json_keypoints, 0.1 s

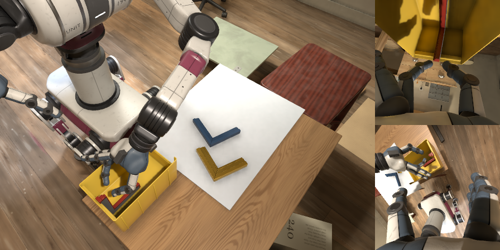R 401 -343 1010, 31 10 -95, -41 -88 -23, 126, tips 0 -75 145, 23 74 147, 0 74 147, -23 74 147. L 545 -278 814, -15 -66 -73, 99 -10 -12, 19, tips 0 19 145, 23 -103 129, 0 -17 146, -23 -100 131. Camera 881 -363 1485, -38 43 -82, 76 66 0
{"right": {"points": [363.4, -355.6, 1123.5, 430.4, -278.9, 1026.8, 370.9, -408.0, 993.4], "thumb": [0.0, -75.3, 145.1], "index": [23.0, 73.6, 146.7], "middle": [0.0, 73.6, 146.7], "ring": [-23.0, 73.6, 146.7]}, "left": {"points": [563.2, -198.4, 901.9, 564.2, -279.8, 811.7, 525.8, -276.1, 816.2], "thumb": [0.0, 19.2, 145.0], "index": [23.0, -102.8, 128.8], "middle": [0.0, -17.4, 146.5], "ring": [-23.0, -100.2, 131.4]}}

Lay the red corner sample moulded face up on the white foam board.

{"right": {"points": [363.4, -355.4, 1123.5, 430.4, -278.7, 1026.7, 370.9, -407.9, 993.4]}, "left": {"points": [561.4, -202.6, 898.0, 562.9, -284.0, 807.6, 523.8, -280.3, 812.3], "thumb": [0.0, 19.6, 145.1], "index": [23.0, -102.1, 129.2], "middle": [0.0, -17.8, 146.6], "ring": [-23.0, -103.3, 128.3]}}
